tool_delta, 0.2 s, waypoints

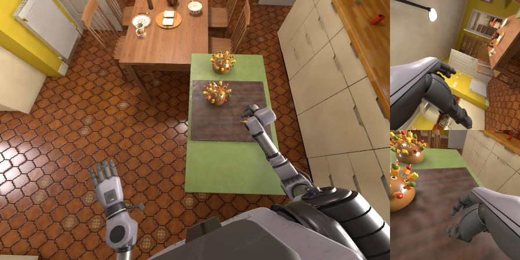R 311 756 357, -39 92 9, 63 20 75, 14, tips 15 26 124, 22 67 125, 5 43 74, -11 40 66, -27 37 59. L -355 580 -4, -63 61 49, -1 62 -78, 96, tips 15 12 123, 26 -105 124, 5 -106 125, -16 -106 122, -40 -102 103. Base. Camera 840, 0 95 31, 100 0 0

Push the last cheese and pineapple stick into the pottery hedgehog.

R465508504506509486499t500500500i500500500m500500499r500500499l500500500 L500500500500500500500m500500500 B500500500
